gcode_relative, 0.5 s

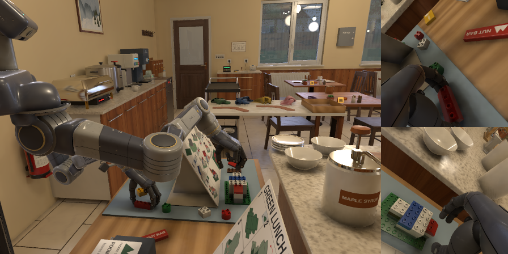R 616 -319 150, 0 0 -100, 72 -69 0, 42, tips 14 18 124, 23 75 125, 6 75 125, -10 40 66, -21 39 60. L 348 -156 25, 0 0 -100, -58 82 0, 60, tips 15 -8 125, 24 -83 126, 6 -83 126, -10 -40 66, -22 -39 60. Base. Camera 15 -914 548, 56 77 -29, 80 -60 -3

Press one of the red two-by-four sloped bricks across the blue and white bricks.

T1 G91 G1 X-12.4 Y-4.1 Z5.1 A0.0 B0.0 C0.0 S42.6
T2 G91 G1 X0.5 Y0.5 Z13.9 A0.0 B0.0 C0.0 S43.0
T2 M100 (thumb) 2.4 -29.4 -7.2
T2 M100 (index) -1.1 13.1 -2.4
T2 M100 (middle) 0.1 13.1 -4.2
T2 M100 (ring) 0.1 -0.6 -5.1
T2 M100 (little) 0.7 -0.3 -3.9
